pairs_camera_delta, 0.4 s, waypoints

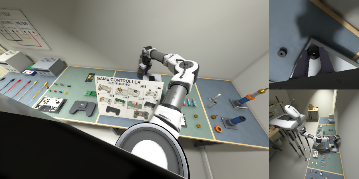R 95 -149 840, 0 59 80, 78 -50 37, 23. Base. Head 21 54. Camera 658, 0 -59 -80

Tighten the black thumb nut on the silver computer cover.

position x=-1 y=+0 z=+0 rotation rx=+0.0 ry=+0.3 rz=+0.4 grip=+13 | base forward=+0 left=+0 turn_left=+0.0
